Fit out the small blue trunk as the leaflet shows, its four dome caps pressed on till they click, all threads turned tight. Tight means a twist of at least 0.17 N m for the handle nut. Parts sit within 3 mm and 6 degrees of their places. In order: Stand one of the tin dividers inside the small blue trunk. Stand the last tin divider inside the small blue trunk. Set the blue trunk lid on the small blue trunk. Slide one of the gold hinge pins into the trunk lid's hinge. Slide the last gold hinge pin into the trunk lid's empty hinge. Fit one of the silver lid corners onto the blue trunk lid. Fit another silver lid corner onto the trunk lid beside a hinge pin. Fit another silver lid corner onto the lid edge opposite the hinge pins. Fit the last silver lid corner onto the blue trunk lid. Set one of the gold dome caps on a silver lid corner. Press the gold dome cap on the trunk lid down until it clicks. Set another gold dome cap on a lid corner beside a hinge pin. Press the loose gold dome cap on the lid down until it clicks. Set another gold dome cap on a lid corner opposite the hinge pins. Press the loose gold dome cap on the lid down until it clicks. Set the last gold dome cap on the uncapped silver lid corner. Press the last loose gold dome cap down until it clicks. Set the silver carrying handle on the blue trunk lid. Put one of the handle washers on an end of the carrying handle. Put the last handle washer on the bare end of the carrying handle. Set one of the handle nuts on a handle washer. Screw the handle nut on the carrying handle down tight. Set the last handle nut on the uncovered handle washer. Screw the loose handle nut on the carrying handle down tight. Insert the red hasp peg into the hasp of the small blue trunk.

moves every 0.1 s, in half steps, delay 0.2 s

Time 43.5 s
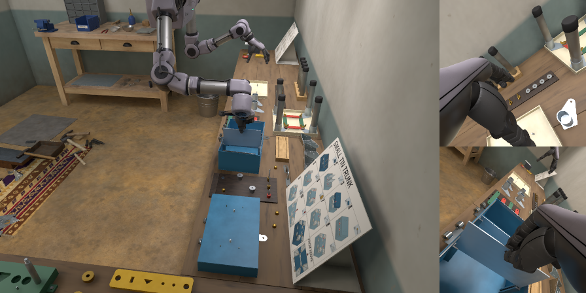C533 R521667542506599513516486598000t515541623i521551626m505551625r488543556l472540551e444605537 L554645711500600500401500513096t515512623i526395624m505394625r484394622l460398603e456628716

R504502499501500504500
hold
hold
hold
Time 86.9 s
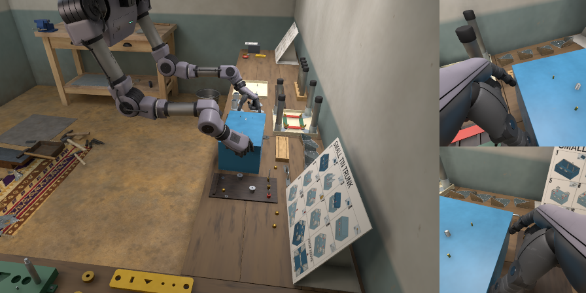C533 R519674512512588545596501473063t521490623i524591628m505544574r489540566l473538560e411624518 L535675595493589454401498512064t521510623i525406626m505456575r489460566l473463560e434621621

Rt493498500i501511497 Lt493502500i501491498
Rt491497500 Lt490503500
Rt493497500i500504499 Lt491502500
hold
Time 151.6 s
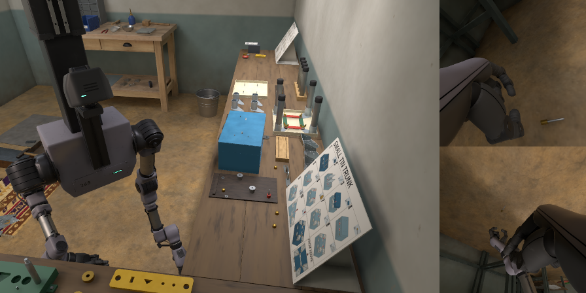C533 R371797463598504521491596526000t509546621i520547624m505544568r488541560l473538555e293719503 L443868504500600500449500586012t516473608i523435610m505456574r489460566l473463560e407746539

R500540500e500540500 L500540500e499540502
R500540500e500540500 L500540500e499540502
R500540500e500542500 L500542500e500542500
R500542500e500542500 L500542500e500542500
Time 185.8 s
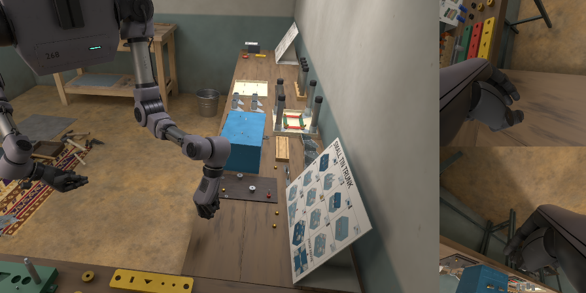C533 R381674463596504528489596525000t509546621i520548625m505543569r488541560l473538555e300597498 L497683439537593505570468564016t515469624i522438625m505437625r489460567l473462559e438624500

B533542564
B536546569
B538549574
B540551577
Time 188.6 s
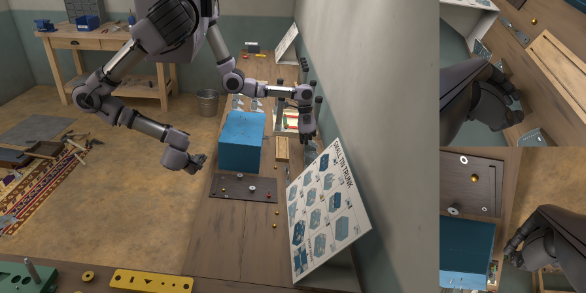C533 R482674500554504584475596512000t509546621i520548625m505543569r488541560l473538555e397597473 L599690556524593529510468594016t515469624i522438625m505437625r489460567l473462559e516618565

hold
L500500500
hold
L502500500
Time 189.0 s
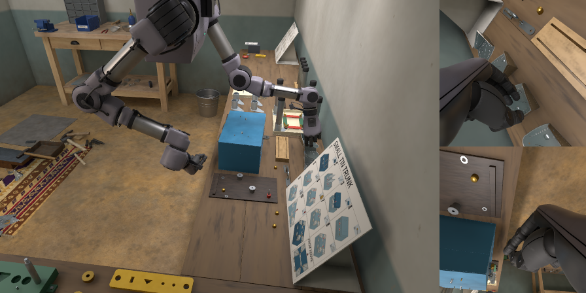C533 R481674500554504584475596512000t509546621i520548625m505543569r488541560l473538555e397597473 L602691555524593529510468594016t515469624i522438625m505437625r489460567l473462559e519616564

L506510501
L513518504500502498500
L513522506
L509522507
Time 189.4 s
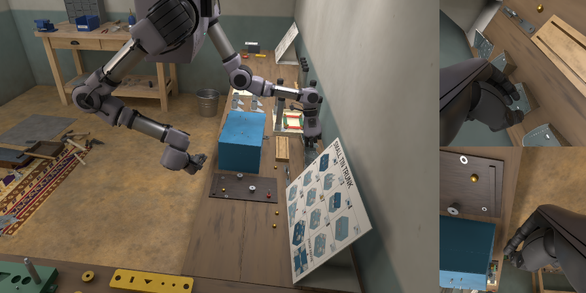C533 R481674500554504584475596512000t509546621i520548625m505543569r488541560l473538555e397597473 L603693556525592528511468594016t515469624i522438625m505437625r489460567l473462559e521615565

L507522507
L507522507
L507520507
L505520507
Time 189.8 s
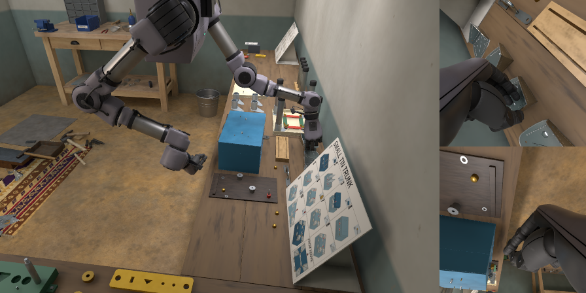C533 R481674500554504584475596512000t509546621i520548625m505543569r488541560l473538555e397597473 L605698557526592528511468594016t515469624i522438625m505437625r489460567l473462559e526613566

L503512504
hold
hold
hold
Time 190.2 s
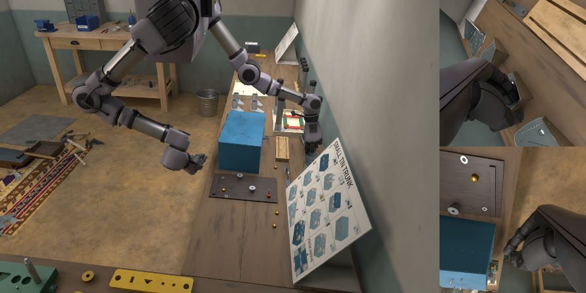C533 R481674500554504584475596512000t509546621i520548625m505543569r488541560l473538555e397597473 L606701558526592528511468594016t515469624i522438625m505437625r489460567l473462559e529611566

hold
Lt500497500i500502500m500503500
L500500500t500495500i500504500m500505500
Lt500495500
Lt500495500i500504500m500505500
Lt500496500i500504500m500505500
Lt500495500i500504500m500505500
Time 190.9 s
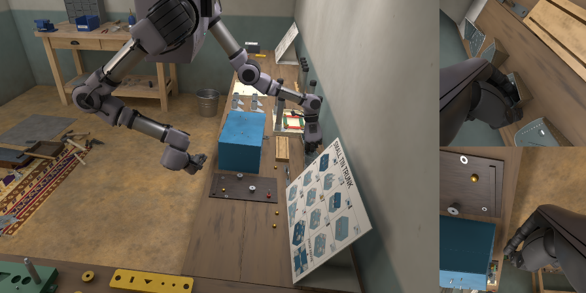C533 R481674500554504584475596512000t509546621i520548625m505543569r488541560l473538555e397597473 L606701558526592528511468594008t515464624i521441625m505442625r489460567l473462559e529611566

Lt500495500i500504500m500505500
Lt500500499i500504500m500501500
Lt500497499i500501500m500501499
Lt502485495i500505498m500506497r500500498l500500499
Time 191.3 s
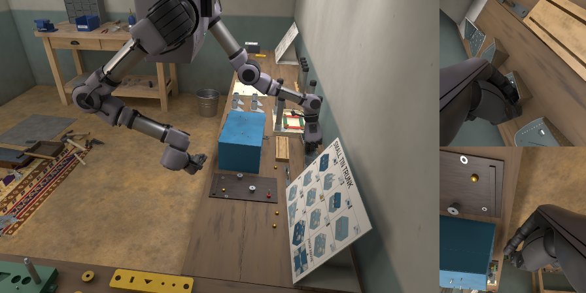C533 R481674500554504584475596512000t509546621i520548625m505543569r488541560l473538555e397597473 L606700558526592528511468594000t515461625i521446625m505446626r489460567l473462559e529611566

Lt503473489i499510495m500512494r500500497l500500497
Lt504467484i499515493m500515491r500500497
Lt504469484r500500497l500500498
Lm500515491r500500497l500500498
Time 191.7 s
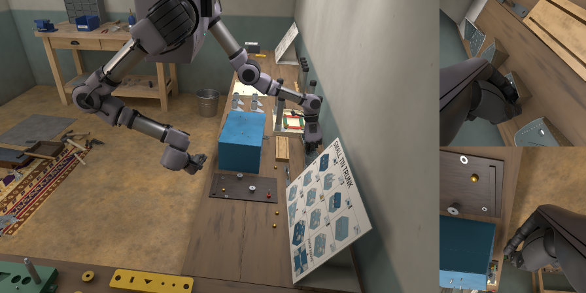C533 R481674500554504584475596512000t509546621i520548625m505543569r488541560l473538555e397597473 L606701558526592528511468594000t515459624i521447625m505448625r489460564l473462557e529611566

Lr500500497l500500498
Lr500500497l500500498
hold
Rt500499500i500503501 Lr500499497l500499498
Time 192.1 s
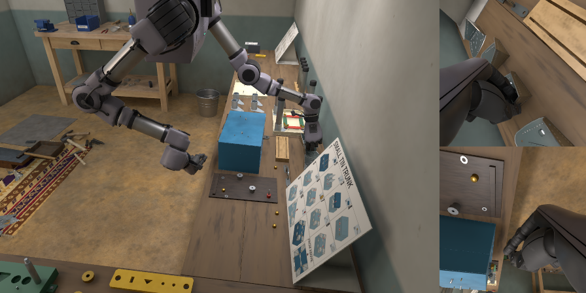C533 R481674500554504584475596512000t509546621i520548625m505543569r488541560l473538555e397597473 L606700558526593528511469594000t515458624i521447625m505448625r489460561l473462555e529611566

Rt498488503i501514504m500499511r500500501
Rt498470504i503536504m500507533r500499502
Rt500458503i504545501m500542553r500499504l500500502 Lr500499499l500499498
Rt501457498i504539497m500556543r500499505l500499504
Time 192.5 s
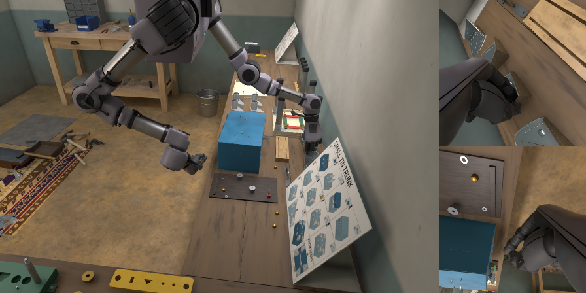C533 R481674500554504584475596512000t508539623i521556627m505542576r488541561l473538555e397597473 L606700558526593528511469594000t515458624i521447625m505448625r488459557l473461553e528611566

Rt504470497m500547520
Rt505483497i501512496m500523502 Lr500499499l500499500
Rm500513500l500500501
hold
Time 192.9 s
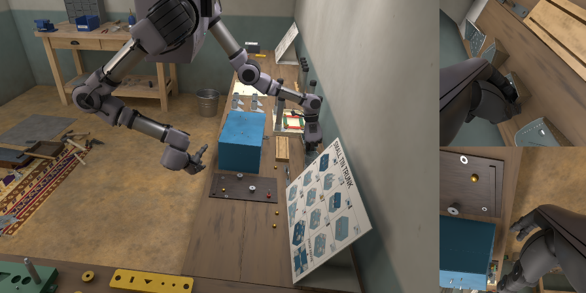C533 R481674500554504584475596512092t510492623i525601626m505596626r489540566l473537559e397597473 L606700558526593528511469594000t515458624i521447625m505448625r488458557l472461551e528611566

Rt502499500m500505500
hold
hold
hold
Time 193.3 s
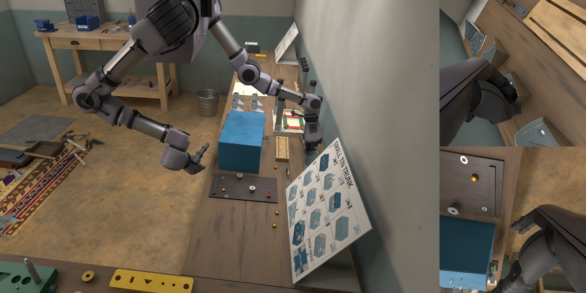C533 R481674500554504584475596512096t515487623i526602626m505606625r489540566l473538560e397597473 L606700558526593528511469594000t515458624i521447625m505448625r488457556l472460551e528611566

hold
Rt501500500
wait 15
R510486497498502488500t500508502i500501500m500499500 L500476500
R521472493495504474500t500511502i500497500m500495500 L500448500
R533458490491504463500t500513501i499494500m500492500 L494430499499496504500
R545450490490504453500t500512500i499491500m500490500 L486422498493490511500t505471485i499516492m500514492
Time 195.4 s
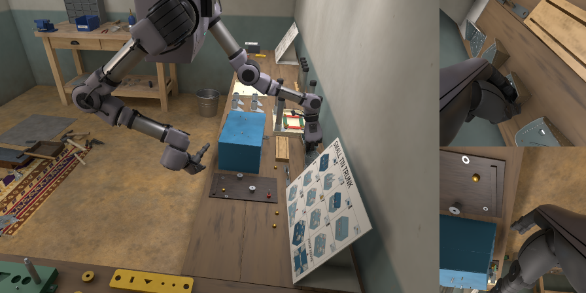C533 R483672499555501584481598511096t515491624i526602626m505606625r489540566l473538560e396595473 L606697558526592528511469594000t515458624i521447625m505448625r488457556l472460551e525613566

R551448491491506449500t500511500i499490500m500489500 L478432499484480518500
R554448493491508449500t500510500i499490500m500489500 L470446502477472527500
R554448493491508449500t500511500i499490500m500489500 L466452502474470534500
R554448493491506449500t500511500i499490500m500489500 L466450498475472538500
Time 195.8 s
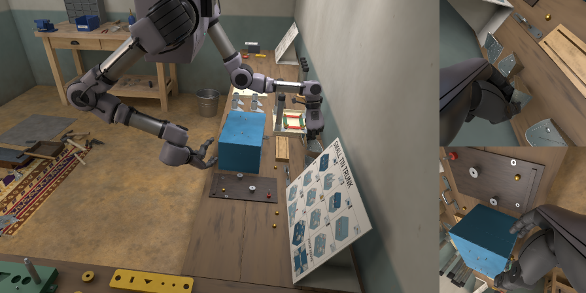C533 R493661497556487582517599504070t515507624i524590626m505593625r489540566l473538560e395594470 L601682557514597522503477597000t515457624i521446625m505448625r488457556l472460551e520617570

R553448491489506449500t500511500i499490500m500489500 L463448495475472540500
R555448491489508449500t500509500i499490500m500489500 L461444491475472542500
R556448493491508449500t500509500i499490500m500489500 L459442491475474544500
R556448493491506449500t500509500i499489500m500489500 L458442489478476545500
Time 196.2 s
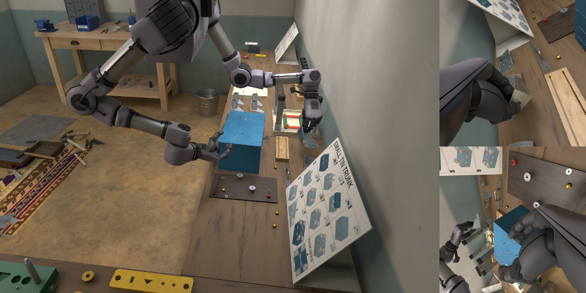C533 R504649496552473581552585495043t515520625i523577626m505579625r489540566l473538560e397597464 L592671556484599504486494599000t515457624i521446625m505448625r488457556l472460551e520617577

R555448491492506451500t500505500m500489500 L458442487480478547500
R557448490489506449500t500503500i499494500m500495500 L458440485480478549500
R558446492489506449500t500502499i500496499m500499499 L460440485482480549500
R558446492491506449500t500509497i499494498m500497498r500500498l500500499 L462442485484482550500
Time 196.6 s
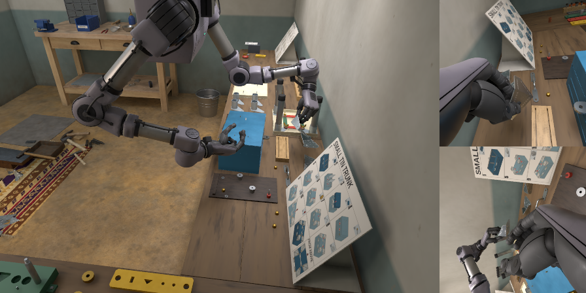C533 R516637494543460581580559487022t515528625i522565626m505565626r489540566l473538560e405604457 L582658552455588484470501595000t515457624i521446625m505448625r488457556l472460551e519618584

R558448492491506449500t500502500i500499500m500498500r500501500l500500501 L462444485487482552500
R558448492491506449500t500502500i500499500m500498500r500500499l500500499 L464446485489484552500
R558448492489506449500t501506499i500497499m500497499r500500498l500500498 L468446484491486552500
R558446492489506449500t500498501i500501500m500500501r500500501l500500499 L469448482491488554500
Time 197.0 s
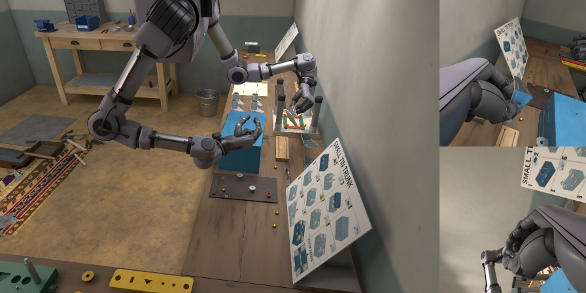C533 R528625492529452583595523480014t515533623i522561625m505562625r489540565l473538560e418614453 L572645548430564469457497590000t515457624i521446625m505448625r488457556l472460551e517618589

R558446494491506449500m500501501l500500501 L471450482491488554500
R560446494491508449500r500500502 L474452483493488553500
R560446494492508451500 L478454483493490553500
R560446494492506451500 L479456481493492553500
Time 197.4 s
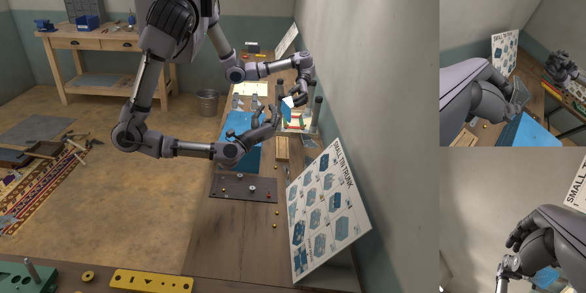C533 R540613491514450585595484475015t515532624i522562625m505562625r489540566l473538559e436622452 L565632544414531458452484586000t515457624i521446625m505448625r488457556l472460551e514619593

R560446494489506449500 L481458480495494553500
R558446494489506449500 L485458480495494553500
R554450495492506455500 L487460479495494553500t505472486i499517492
R548458498493504461500 L489462481495496553500
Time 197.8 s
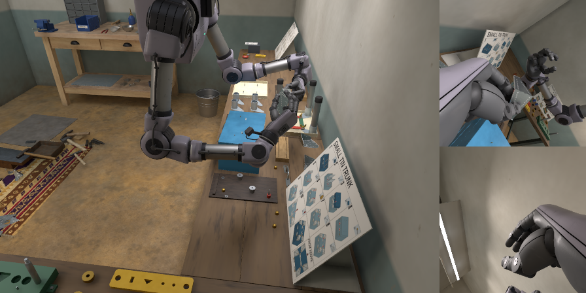C533 R553602490500454589581447473016t515531625i522562625m505563625r489540566l473538559e459627452 L560621540412494453457470585000t515457624i521446625m505448625r488457556l472460551e511620594

R536470499494502471500 L491464481495498553500
R524478499495502480500 L493468479495500555500
R510492501 L493470481495502553500
R504500503 L495472480495502553500
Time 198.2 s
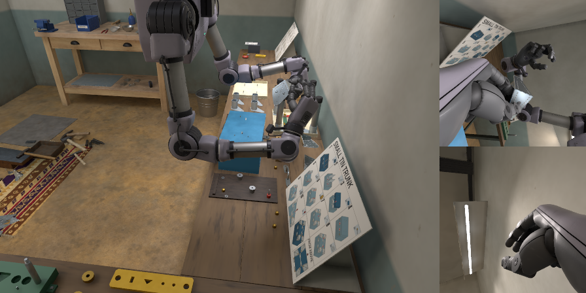C533 R562594489490460591563427474016t515531625i522562625m505563625r489540566l473538559e474626451 L559612535423459452469458585000t515457624i521446625m505448625r488457556l472460551e506622593

L499474480495502551500
R503502504 L499476480493504551500
R503502504 L499478480491506554500
R503502506 L502482482491506552500
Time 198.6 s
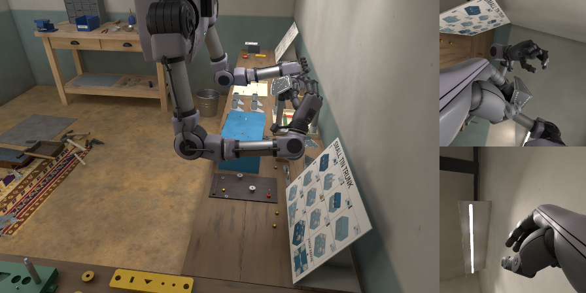C533 R563593490490461591561425474016t515531625i522562625m505563625r489540566l473538559e475626452 L559604531444430456489453588000t515457624i521446625m505448625r488457556l472460551e501624590

R503504506 L504484481491508552500
R503504506 L504486481491510552500
R503504506 L502488482490510550500
R503504508 L502490482488510550500
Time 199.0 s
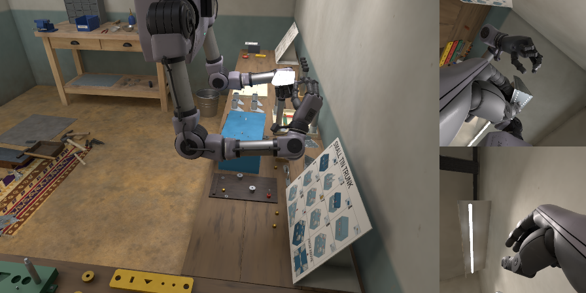C533 R563594491490460591561425474016t515531625i522562625m505563625r489540566l473538559e476626453 L561600527474411464512460591000t515457624i521446625m505448625r488457556l472460551e494626586

R505504507 L502492482486512550500
R505504507 L502492484484512548500
R503504508 L502494486484512548500
R503504508 L502498488484512546500
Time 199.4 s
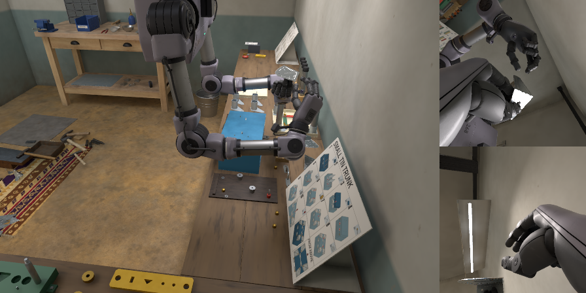C533 R564595493490460591561425474016t515531625i522562625m505563625r489540566l473538559e477626455 L562597523507404473532477592000t515457624i521446625m505448625r488457556l472460551e486628581

R503504506 L500500488487512536500
R503502506 L501500490489508526500
L499500496494504515500
hold
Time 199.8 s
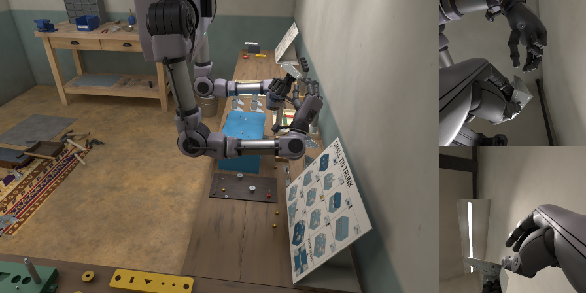C533 R565596494490460591561425474016t515531625i522562625m505563625r489540566l473538559e478626456 L564597521534408482544499590000t515457624i521446625m505448625r488457556l472460551e478628575

L500500500
hold
Lt505473487i499518492
hold
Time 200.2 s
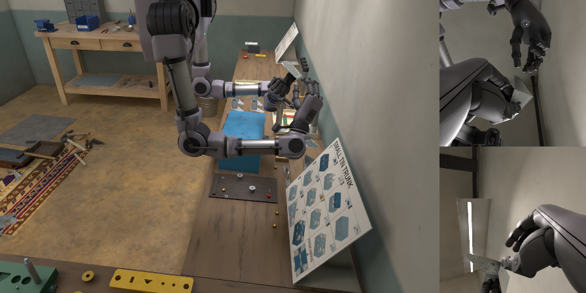C533 R565596494490460591561425474016t515531625i522562625m505563625r489540566l473538559e478626457 L564597521538409483545503589000t515457624i521446625m505448625r488457556l472460551e478628575

B497500500
B488500500
B475500499
B462499499
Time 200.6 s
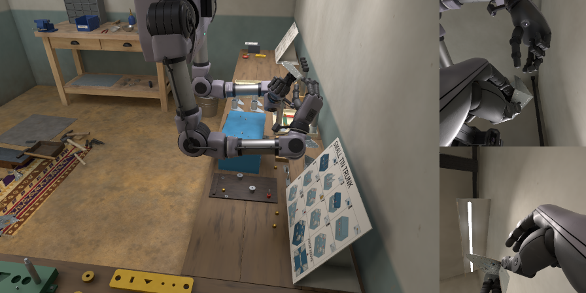C533 R564596495490460591561425474016t515531625i522562625m505563625r489540566l473538559e476626457 L563597521538409483545502589000t515457624i521446625m505448625r488457556l472460551e476628575

B451499500
B444500500
B439500499
B438500499
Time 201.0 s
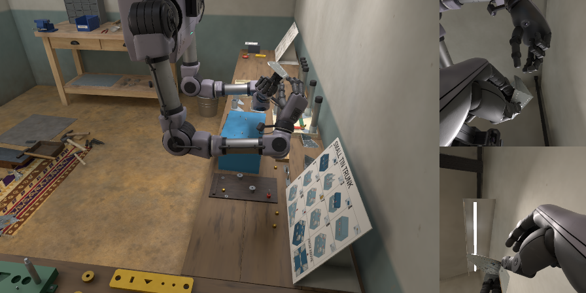C533 R547596496490461591561425474016t515531625i522562625m505563625r489540566l473538559e456626459 L546597523538409483545502589000t515457624i521446625m505448625r488457556l472460551e456628578

B438500499
B443500499
B450500500
B459500500
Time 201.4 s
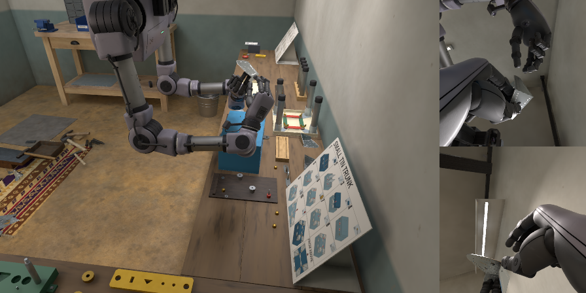C533 R519596500490460591561425474016t515531625i522562625m505563625r489540566l473538559e429626463 L518597526538409483546502589000t515457624i521446625m505448625r488457556l472460551e430628581

B471500500
B483499499
hold
R504498499500500498500
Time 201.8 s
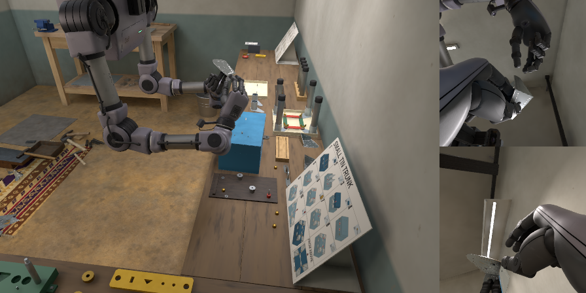C533 R503596502491460591561425474016t515531625i522562625m505563625r489540566l473538559e415626464 L502597528538409483545502589000t515457624i521446625m505448625r488457556l472460551e416628583

hold
hold
hold
Lt504473487i499518491
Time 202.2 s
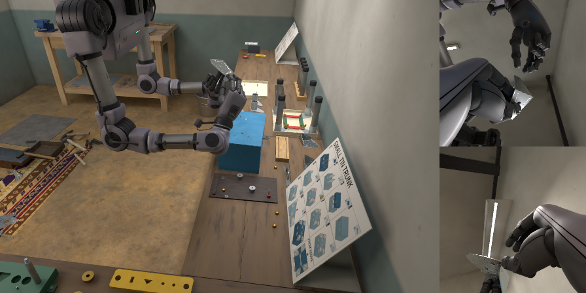C533 R503596502490461591561425474016t515531625i522562625m505563625r489540566l473538559e416626464 L502597528538409483546502589000t515457624i521446625m505448625r488457556l472460551e416628583

hold
hold
R498500502 L498500500
L498500502
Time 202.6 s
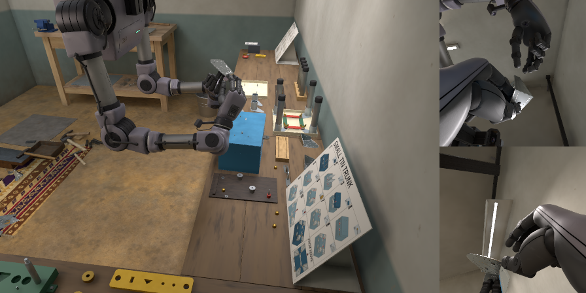C533 R503596501490461591561425474016t515531625i522562625m505563625r489540566l473538559e416626464 L502597528538409483546502589000t515457624i521447625m505448625r488457556l472460551e416628583

L498500502
hold
R500500500 L500500500
hold
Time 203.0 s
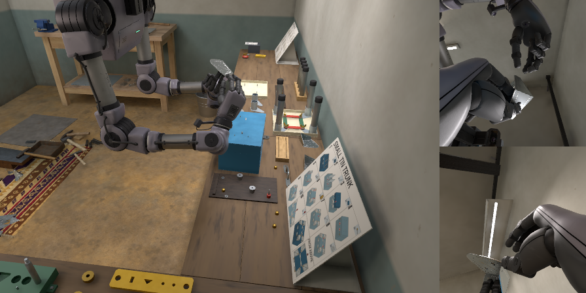C533 R503596502490461591561425474016t515531625i522562625m505563625r489540566l473538559e415626464 L502597528538409483546502589000t515457624i521447625m505448625r488457556l472460551e416628583

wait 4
L502500500
hold
hold
hold
R491500509500508502500
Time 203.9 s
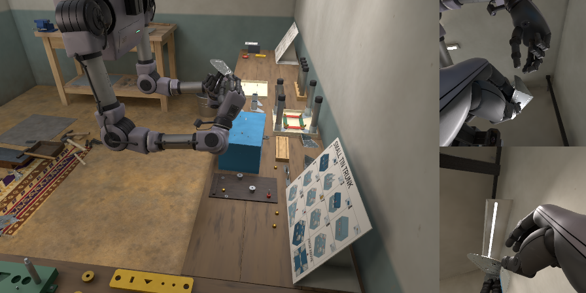C533 R503596502490461591561425474016t515531625i522562625m505563625r489540566l473538559e415626464 L502597528538409483546502589000t515457624i521447625m505448625r488457556l472460551e416628583

R482498519501514504500
R481496521503516504500
R485494520503514504500
R493492521500508502500
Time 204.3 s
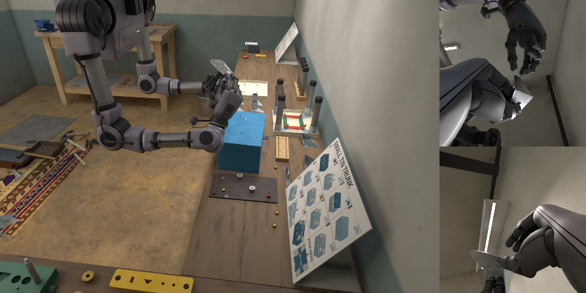C533 R500595505499460592560426468016t515531625i522562625m505563625r489540566l473538559e409628468 L502597528538409483546502589000t515457624i521447625m505448625r488457556l472460551e416628583

R497490523
R501490522
R501492520
R500494512
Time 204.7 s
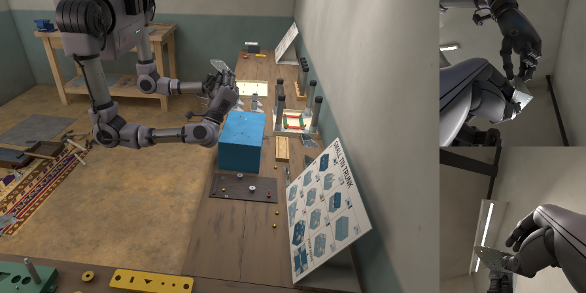C533 R500593510502460591559427466016t515531625i522562625m505563625r489540566l473538559e406628473 L502597528538409483546502589000t515457624i521447625m505448625r488457556l472460551e416628583

hold
hold
hold
Rt500503500i500498500m500498500
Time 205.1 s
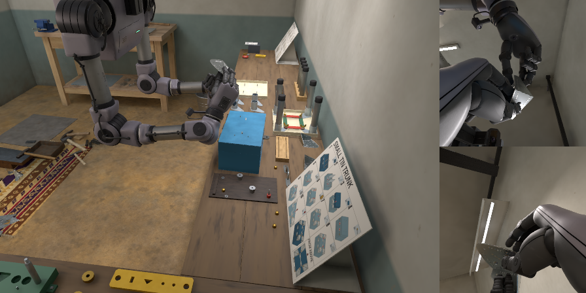C533 R500592511502460591559427466016t515531625i522562625m505563625r489540566l473538559e406628475 L502597528538409483546502589000t515457624i521447625m505448625r488457556l472460551e416628583

Rt500506500i500495500m500495500
Rt500506500m500495500 Lt504473487i498519490
Rt500506500i500495500m500495500
Rt500505500i500495500m500495500
Rt500505500i500495500m500495500
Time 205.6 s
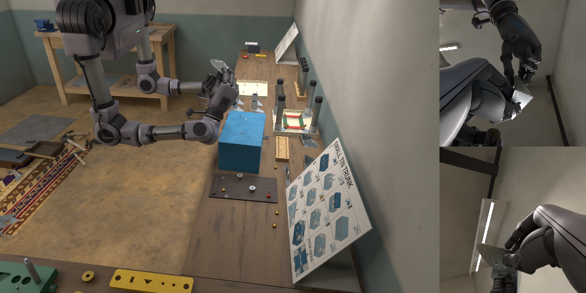C533 R500592511502460591559427466005t515537625i521557625m505557626r489540566l473538559e406628475 L502597528538409483546502589000t515458624i521447625m505448625r488457556l472460551e416628583

Ri500496500
Rt501510496i500496498m500497497r500500499l500500499
Rt502522490i499491495m500491494r500500497l500500498
Rt504532483i499486492m500487491l500500497
